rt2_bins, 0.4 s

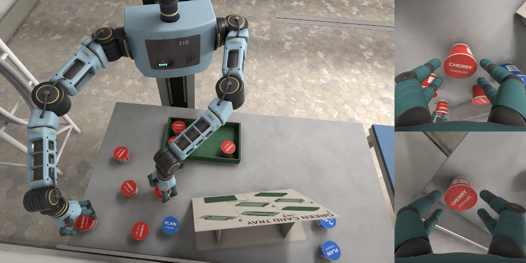R 615 -417 922, 15 9 -98, -50 87 0, 62, tips 19 -39 131, 19 40 131, -19 40 131, -19 -40 131. L 545 -122 919, 12 -22 -97, 87 50 0, 63, tips 19 40 131, 19 -40 131, -19 -40 131, -19 40 131. Base. Camera 799 -27 1799, -48 8 -87, 16 99 1

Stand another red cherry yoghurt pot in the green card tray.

0 128 128 117 128 128 128 128 128 129 128 128 128 128 128 128 128 128 127 128 128 128 118 128 128 128 128 128 127 128 128 130 128 128 130 128 128 126 128 128 128 128
